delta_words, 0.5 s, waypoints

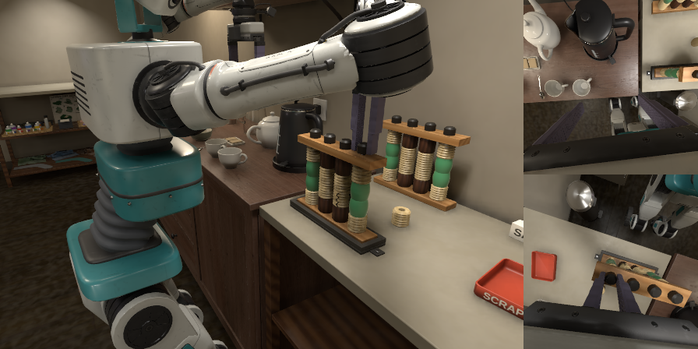R 210 217 695, 0 100 0, -62 0 78, 27. L -48 129 1065, 0 100 0, 56 0 -83, 128. Base. Camera 443, -1 37 93, 100 2 0

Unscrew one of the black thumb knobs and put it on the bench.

R up 2 ccw 23 close 27 L right 0 B500500500
